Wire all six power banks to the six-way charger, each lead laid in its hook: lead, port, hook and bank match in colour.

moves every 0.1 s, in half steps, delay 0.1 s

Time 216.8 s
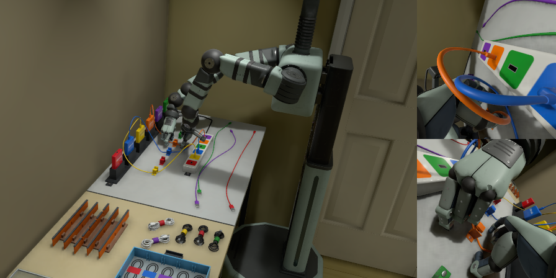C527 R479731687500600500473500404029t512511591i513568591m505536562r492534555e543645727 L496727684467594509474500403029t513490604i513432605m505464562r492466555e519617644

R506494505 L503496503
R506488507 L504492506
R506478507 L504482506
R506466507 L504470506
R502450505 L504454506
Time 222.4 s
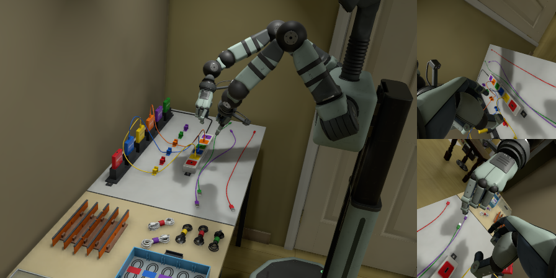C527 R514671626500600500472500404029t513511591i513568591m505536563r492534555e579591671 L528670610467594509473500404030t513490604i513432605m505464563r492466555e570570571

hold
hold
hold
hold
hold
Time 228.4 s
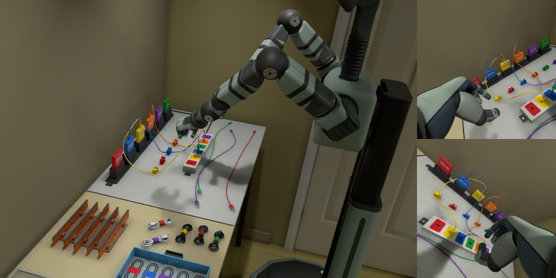C527 R525679652500600500417500556006t515526590i515553591m505537562r492534556e586577656 L498675605512589544596500474013t513479604i513442605m505463563r492466556e554583543

R511514516500532500500
R509524515500528500500
R508534512500522500500
R505542509500516500500
R506552507500512500500
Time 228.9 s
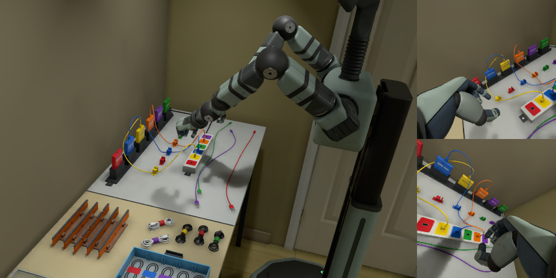C527 R527685655500600500435500576006t515526590i515553591m505537562r492534556e582582653 L498675605512589544596500474013t513479604i513442605m505463563r492466556e554583543

R505560504500510500500
R504568502
R502574501e466570511
R504578502e468576518
R504576502e473574512
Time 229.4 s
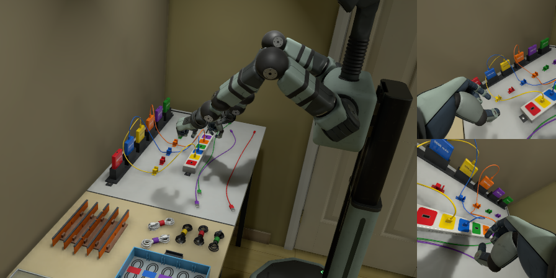C527 R527704656501600500439500580006t515526590i515553591m505537563r492534556e574597652 L498675605512589544596500474013t513479604i513442605m505463563r492466556e554583543

R502570501e478574514
R504554502
R504530502
R503510499
hold
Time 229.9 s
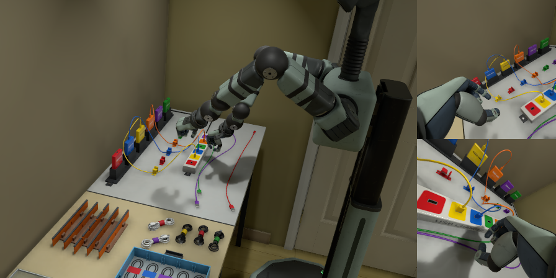C527 R527718656501600500439500579006t515526590i515553591m505537563r492534556e569612654 L498675605512589544596500474013t513479604i513442605m505463563r492466556e554583543

hold
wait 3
R501498503 L502500501
hold
hold
hold
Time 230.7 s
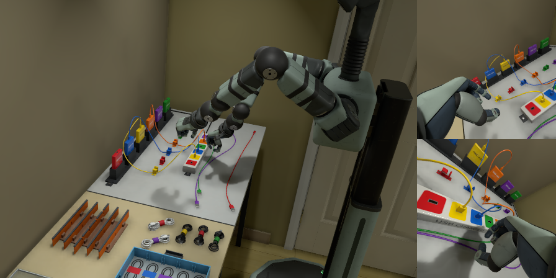C527 R527719656500600500439500579006t515526590i515553591m505537563r492534556e569613654 L498675605512589544596500474013t513479604i513442605m505463563r492466556e554583543

R505516502
R507534503500498500500
R508540501
R508538501499498502500 L501498503
R507534503
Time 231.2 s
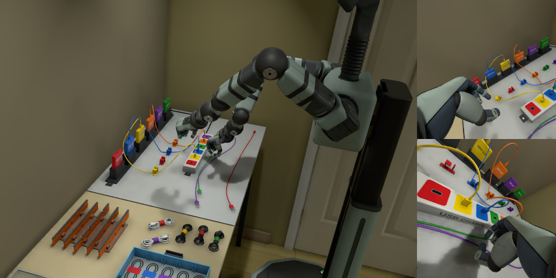C527 R528726656501600500438500579006t515526590i515553591m505537563r492534556e568617654 L498675605512589544596500474013t513479604i513442605m505463563r492466556e554583543

R504530502 L504498502
R502522501
R502516501
hold
R504506500i500501502
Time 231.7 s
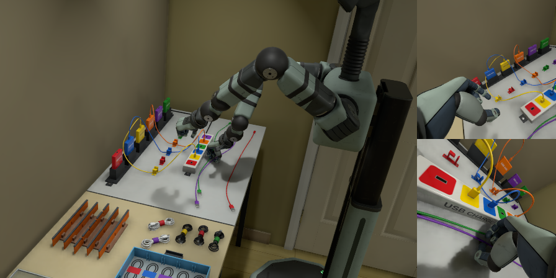C527 R528732657499600500438499578006t515526590i515552590m505537562r492534556e567624653 L498675605512589544596500474013t513479604i513442605m505463563r492466556e554583543

Ri500502502
hold
Rt500502500i499501502
R503506497t500505500i500497502
hold
Rt500504500i500497501
Rt500503500i500502501
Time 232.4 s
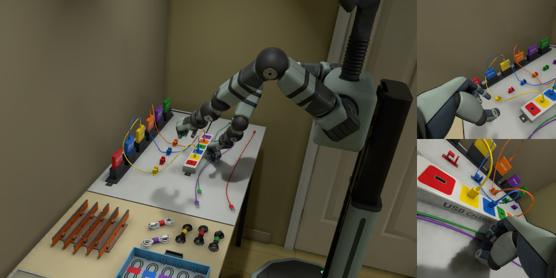C527 R528732657499600501438499579002t515529590i515550591m505537562r492534556e567624653 L498675606512589544596500474013t513479604i513442605m505463563r492466556e554584543

hold
Rt500503500
Rt500503500
Rt500503500
Rt500503500
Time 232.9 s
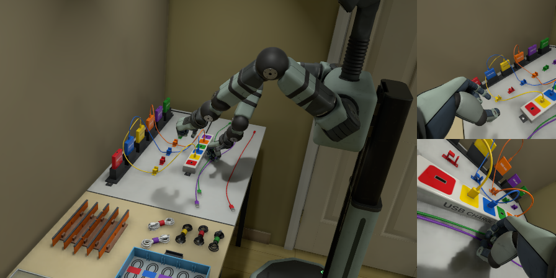C527 R528732657499600501438499579000t515533590i515551590m505537563r492534556e567624653 L498675605512589544596500474013t513479604i513442605m505463563r492466556e554584543

Rt500503500
Rt500503500
Rt500503500
Rt500504500
Rt500499500
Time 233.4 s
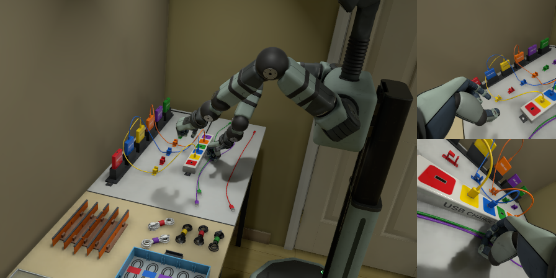C527 R528732657499600501438499579000t515538590i515551590m505537563r492534556e567624653 L498675605512589544596500474013t513479604i513442605m505463563r492466556e554584543

Rt500501498i500498500m500500499r500500499
Rt500504497i500495499m500500497r500500497
Rt501505497i501494499
Rt500498502i500502502m500500501r500500501
Rt500501502
Rt500499501i500500501
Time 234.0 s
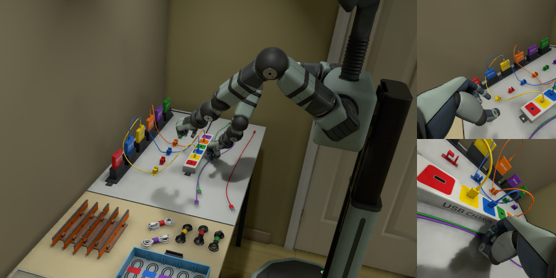C527 R528732657499600501438499579000t515540589i516550590m505537561r492534554e567624653 L498675606512589544596500474013t513479604i513442605m505463563r492466556e554583543

R504504495t500501499i500497500m500500499r500500499
R503496497t501503497i501494498m500500497r500500497
R505484498
R504462500m500500497r500500498
R504442502m500500497r500500498
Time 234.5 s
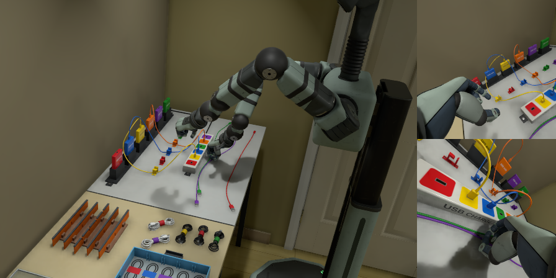C527 R529729657500600500438500578000t515540589i516549590m505537559r492534552e568622653 L498675606512589544596500474013t513479604i513442605m505463563r492466556e554584543

R504432502502494501500r500500498
R502432501503488499500m500500497r500500498
R502434501504478500500t500499500i500499500r500500498
R502436501506468501500r500501498
R502438501506464501500r500501499
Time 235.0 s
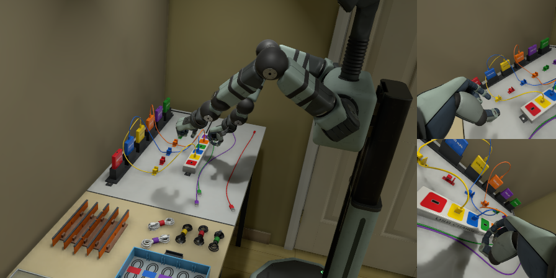C527 R529712657499600503428498570000t515539589i516549591m505537555r492534550e570606655 L498675605512589544596500474013t513479604i513442605m505463563r492466556e554583543

R502438501506464501500t500501500m500500501r500501501
R502438501505464502500t500503499i500498499
R502440501505462502500t500505497i500496498m500501500r500501500
R502440501508462501500t500503499i500498499m500500498r500501498
R502438501508464501500t501500500i500499500
